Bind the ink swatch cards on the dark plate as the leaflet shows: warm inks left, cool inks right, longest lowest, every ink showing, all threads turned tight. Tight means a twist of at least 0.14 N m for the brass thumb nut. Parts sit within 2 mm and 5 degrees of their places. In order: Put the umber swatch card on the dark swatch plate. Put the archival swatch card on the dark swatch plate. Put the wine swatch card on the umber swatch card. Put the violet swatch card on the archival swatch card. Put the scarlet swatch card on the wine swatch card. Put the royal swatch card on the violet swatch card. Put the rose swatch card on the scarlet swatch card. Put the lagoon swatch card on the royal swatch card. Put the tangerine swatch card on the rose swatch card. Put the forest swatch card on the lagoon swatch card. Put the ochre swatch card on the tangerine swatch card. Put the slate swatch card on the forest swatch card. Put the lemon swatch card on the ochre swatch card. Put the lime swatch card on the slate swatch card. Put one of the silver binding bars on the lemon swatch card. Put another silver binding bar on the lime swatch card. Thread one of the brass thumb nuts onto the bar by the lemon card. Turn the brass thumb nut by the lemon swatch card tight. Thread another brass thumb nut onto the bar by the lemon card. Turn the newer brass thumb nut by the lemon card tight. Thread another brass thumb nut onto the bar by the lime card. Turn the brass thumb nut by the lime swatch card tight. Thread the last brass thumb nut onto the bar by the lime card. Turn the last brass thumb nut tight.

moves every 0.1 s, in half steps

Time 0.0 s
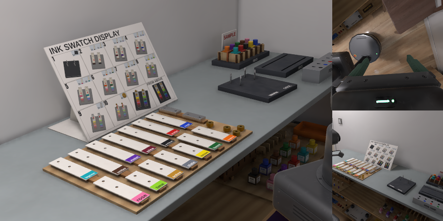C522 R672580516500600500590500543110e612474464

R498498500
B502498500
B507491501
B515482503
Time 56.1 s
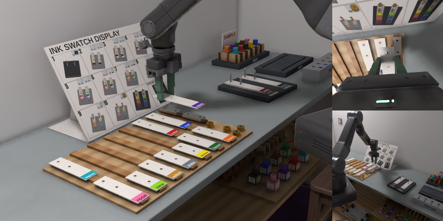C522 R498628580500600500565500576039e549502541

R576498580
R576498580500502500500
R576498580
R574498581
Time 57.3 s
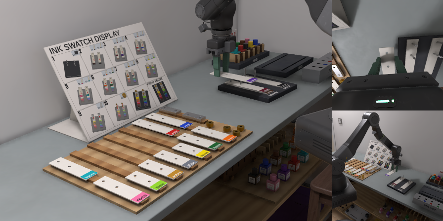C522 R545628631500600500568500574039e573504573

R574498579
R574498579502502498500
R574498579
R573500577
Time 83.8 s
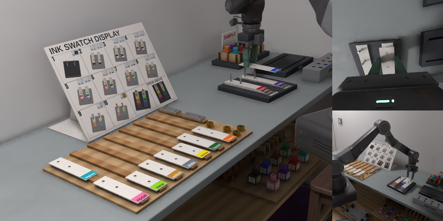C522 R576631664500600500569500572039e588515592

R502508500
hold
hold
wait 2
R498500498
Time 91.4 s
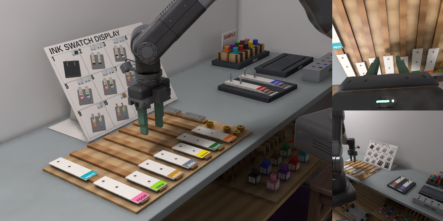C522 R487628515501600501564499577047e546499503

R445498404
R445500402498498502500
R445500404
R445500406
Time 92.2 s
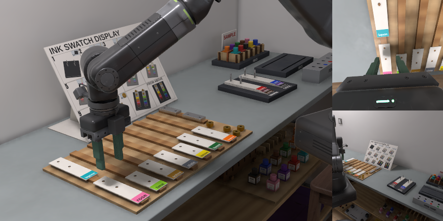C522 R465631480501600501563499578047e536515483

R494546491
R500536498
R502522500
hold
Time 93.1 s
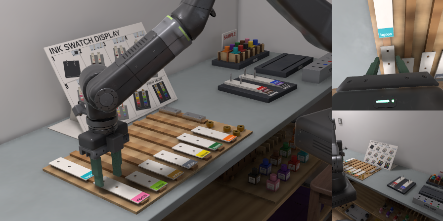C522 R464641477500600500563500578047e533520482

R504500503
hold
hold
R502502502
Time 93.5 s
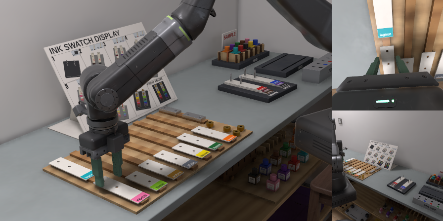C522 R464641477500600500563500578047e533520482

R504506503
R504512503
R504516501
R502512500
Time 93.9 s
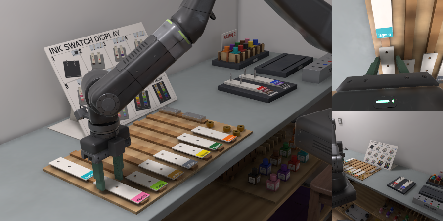C522 R464644478500600500563500578047e532522482

R502506500
hold
hold
R502498500500500502460
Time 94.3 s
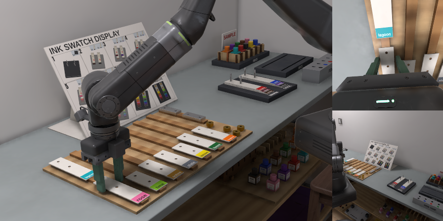C522 R464645478500600500563500578047e532522482

R502498500500500502460
R502498500500500500460
hold
hold
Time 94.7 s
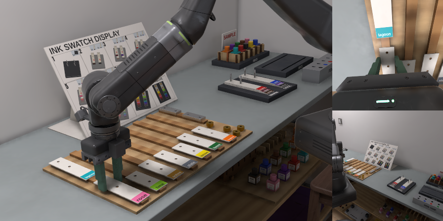C522 R464645478500600500563500578039e532522482

R502500502500500500490
R502500502500500500490
R502500500500500500490
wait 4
R502490500
R502480502
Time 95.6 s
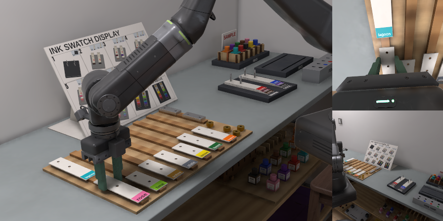C522 R464644478500600500563500578039e532522482

R503458505
R506440511
R515434527
R529444548
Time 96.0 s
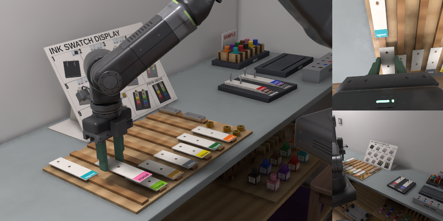C522 R467632482500600500563500578039e537514485

R539464571500502500500
R549482585
R553494594
R555498596500502500500
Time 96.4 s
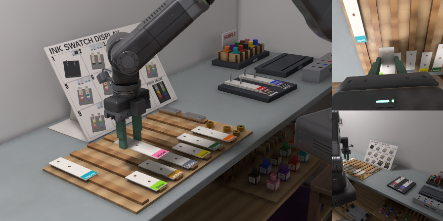C522 R477628500500600500564500577039e542504494

R553498596
R553498596
R555498596
R555498596500502498500
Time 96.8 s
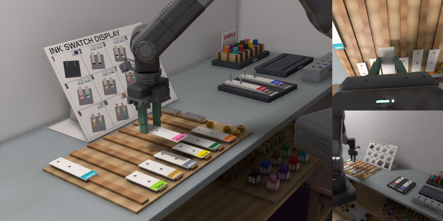C522 R489628521500600499564501577039e546499506

R555500596
R555500596502502500500
R555498594
R553498594
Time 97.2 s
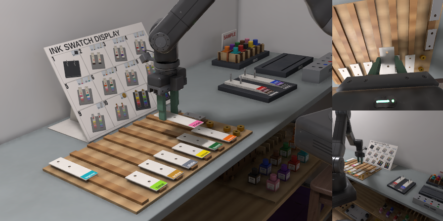C522 R499628539499600500565501576039e550495517

R555498594500502498500
R555498596
R555498596
R553500594502502500500
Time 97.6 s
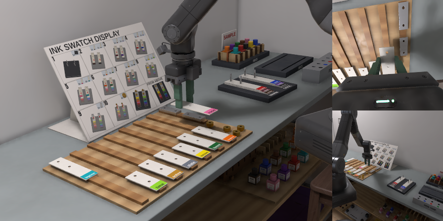C522 R512628562500600499566500575039e555494530

R553498594
R555498594
R555498594
R555500594500502500500
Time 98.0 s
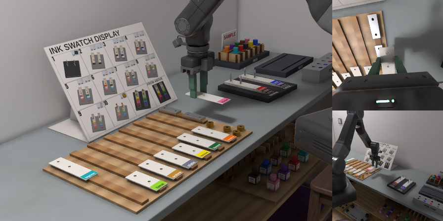C522 R523628583500600500567500575039e560494542

R555498594
R555498596502502500500
R555498594
R555498594
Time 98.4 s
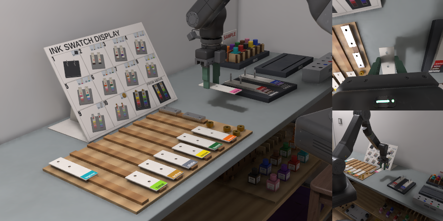C522 R535628603500600500568501574039e565496555

R555498594500502498500
R553500594
R553500594
R555498594502502500500
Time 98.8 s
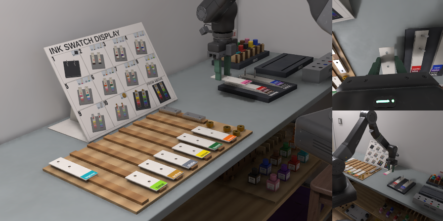C522 R547628624500600500568500573039e571500567

R555498594
R552500591
R547502582
R540506569500502500500
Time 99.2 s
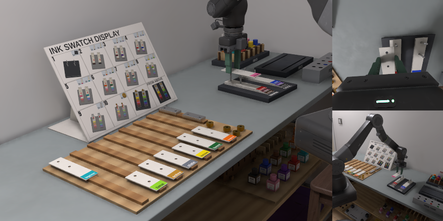C522 R558629643500600500569500572039e578505578

R528516546
R517520528
R506516511
R502508502
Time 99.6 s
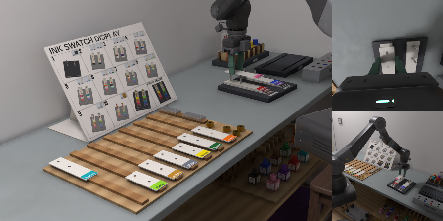C522 R561633649500600500569500572039e579510584

hold
hold
R500500498
hold
hold
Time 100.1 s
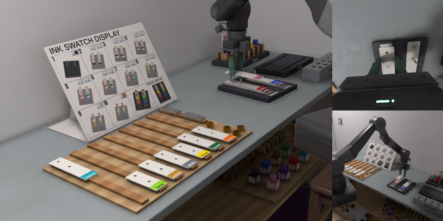C522 R561633649500600500569500572039e579510584

hold
R501496496
hold
hold
R500498498
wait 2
R500500498
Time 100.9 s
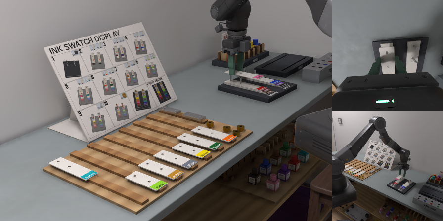C522 R561633648500600500569500572039e579510584

R498504498
R498510500
R500514500
R502516498
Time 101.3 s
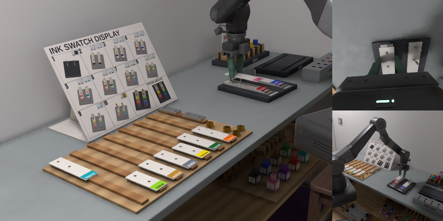C522 R560636648500600500569500572039e578512585

R504514499
R502508498
R498502498
R496502499
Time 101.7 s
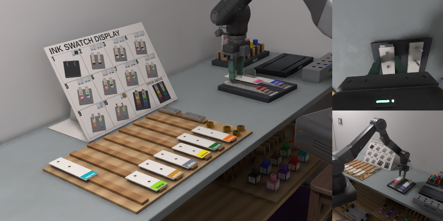C522 R560637648500600500569500572039e578512585

R496502499
R498502498
R498504498
hold
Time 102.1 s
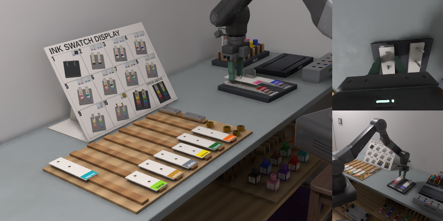C522 R560638648500600500569500572039e577513586

hold
hold
R500502498
R502506498
R502512498
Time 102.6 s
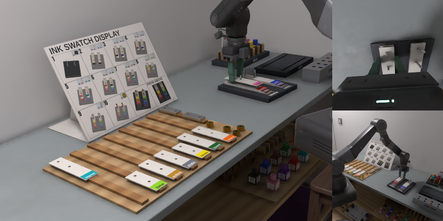C522 R560639648500600500569500572039e577514586

R502514498
R500510498
R500504498502500500510
R500500498502500500508
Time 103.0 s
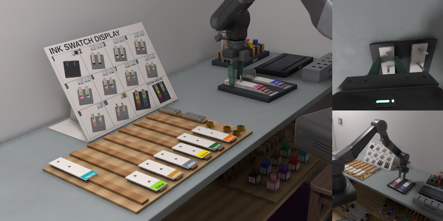C522 R560641648500600500569500572039e577515587

R502500498500500500500
hold
R500498500
hold
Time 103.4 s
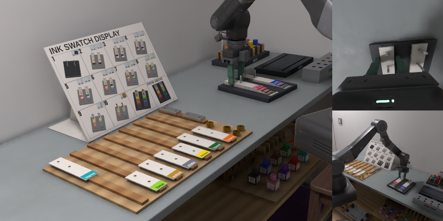C522 R560641648500600500569500572047e577515587

R500498498
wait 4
R500490498
R500478498
R500456498
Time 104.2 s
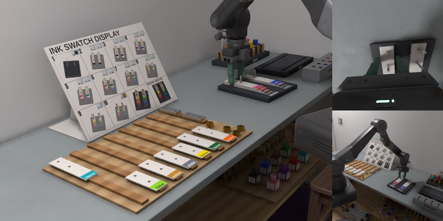C522 R560639648500600500569500572047e577514586

R497440495
R487444483
R474462466
R455480447500498500500
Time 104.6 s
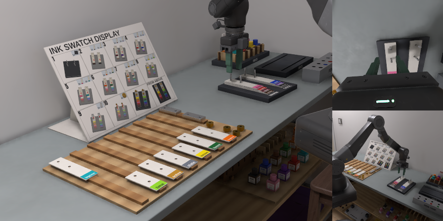C522 R557629645500600500569500572047e578507580

R438492429
R430498419
R427500415
R427498413500498500500
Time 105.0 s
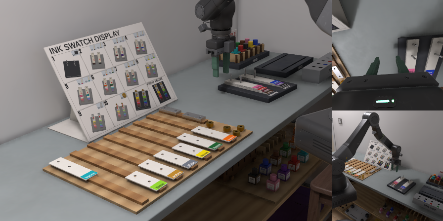C522 R543628629500600500569500572047e570503570

R427498415
R427500415
R427500415498498502500
R427498415
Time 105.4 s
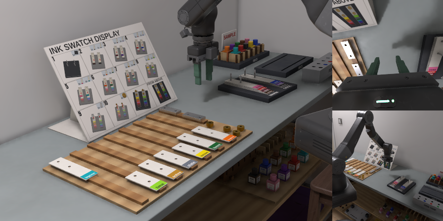C522 R526628610500600500568500574047e562501559

R427498415
R427498415500498500500
R427498415
R427498415
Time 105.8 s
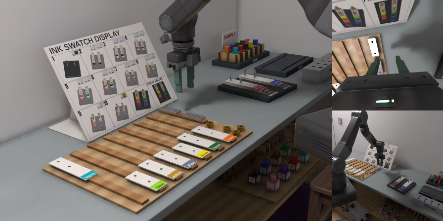C522 R510628592500600500567499574047e554501548

R427498415500498502500
R427498415
R429498415
R429498415
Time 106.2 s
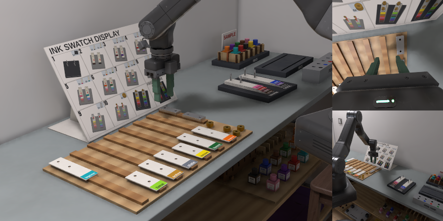C522 R495628576500600501566500575047e547503537

R429498415500498500500
R427498415
R427498415498498502500
R429498415498498502500
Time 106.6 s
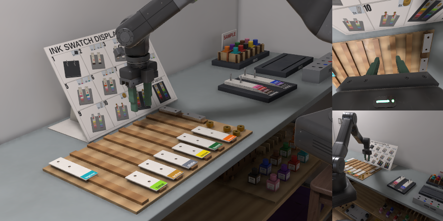C522 R479628558501600501566499575047e540507526

R429498415
R427498415500498502500
R429498415
R429498415500498500500
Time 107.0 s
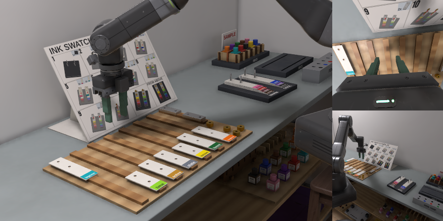C522 R461628537500600500565500576047e533515516

R427498415
R427498415
R428498417500498502500
R430500419
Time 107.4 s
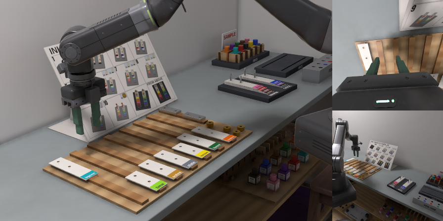C522 R446628521501600500564499577047e525526506

R435504422
R449518437
R464534456
R480546476
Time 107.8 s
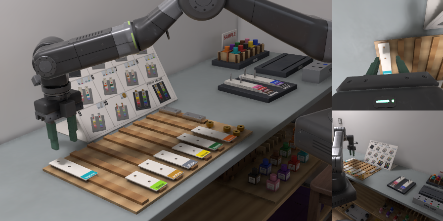C522 R432632505500600500563499577047e519542498

R494546491
R500534498500498502500
R502520500
R502508500
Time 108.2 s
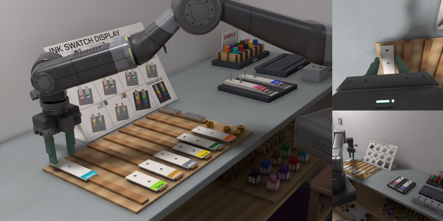C522 R431640504500600500563500578047e518547498

hold
hold
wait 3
R504498501
hold
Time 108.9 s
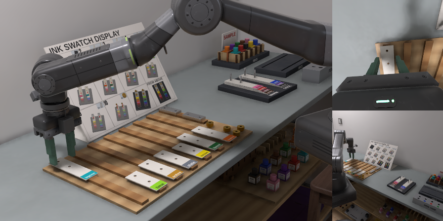C522 R431641504500600500563500578047e518547498

hold
hold
R502502500
R502506500
R502512500
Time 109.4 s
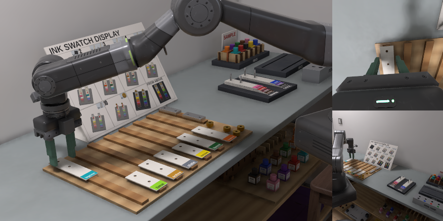C522 R431642504500600500563500578047e517548498

R502516500
R504514501
R504508501
hold
